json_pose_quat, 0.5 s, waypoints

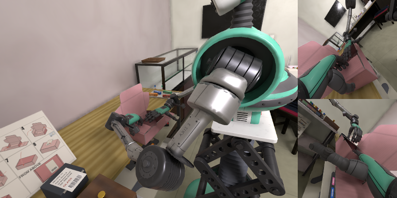R 423 -106 -11, 18 45 -87, 31 82 49, 96, tips 123 19 43, 25 141 99, 4 153 102, -17 145 98, -40 126 81. L 450 92 80, 17 -31 -94, 6 95 -30, 57, tips 15 -12 124, 22 -86 125, 4 -83 125, -13 -83 122, -27 -84 109. Base. Camera 12 623 563, 49 -77 -41, -86 -49 -10
{"right": {"position": [0.423, -0.106, -0.011], "rotation": [0.051, 0.174, 0.952, 0.248], "gripper": 0.096, "thumb": [0.123, 0.019, 0.043], "index": [0.025, 0.141, 0.099], "middle": [0.004, 0.153, 0.102], "ring": [-0.017, 0.145, 0.098], "little": [-0.040, 0.126, 0.081]}, "left": {"position": [0.450, 0.092, 0.080], "rotation": [0.088, 0.014, 0.984, -0.156], "gripper": 0.057, "thumb": [0.015, -0.012, 0.124], "index": [0.022, -0.086, 0.125], "middle": [0.004, -0.083, 0.125], "ring": [-0.013, -0.083, 0.122], "little": [-0.027, -0.084, 0.109]}, "base": [0.000, 0.000, 0.000]}

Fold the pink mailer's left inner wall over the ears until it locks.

{"right": {"position": [0.430, -0.110, -0.009], "rotation": [0.092, 0.159, 0.953, 0.240], "index": [0.030, 0.146, 0.093], "little": [-0.040, 0.123, 0.085]}, "left": {"position": [0.470, 0.084, 0.035], "rotation": [0.094, 0.028, 0.992, -0.081], "gripper": 0.049, "thumb": [0.015, -0.019, 0.124], "index": [0.021, -0.083, 0.125], "middle": [0.004, -0.082, 0.125], "ring": [-0.013, -0.073, 0.122], "little": [-0.027, -0.076, 0.109]}}
